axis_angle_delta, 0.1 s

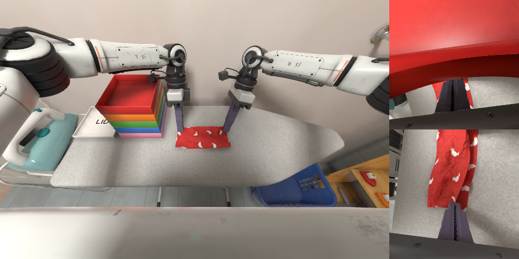R 454 -130 907, -36 21 -91, 93 0 -37, 2. L 454 59 909, -37 -2 -93, 93 0 -37, 2. Base. Head 0 55. Camera 142 0 1342, 57 0 -82, 0 -100 0

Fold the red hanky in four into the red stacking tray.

right position: 0.2 0.0 0.1; rotation: 0.00 0.00 -1.00 0.5; gripper: 1.3
left position: 0.4 0.0 0.0; rotation: 0.23 0.83 0.52 0.1; gripper: 1.2
base: 0.0 0.0 0.0
head: -0.1 -0.1
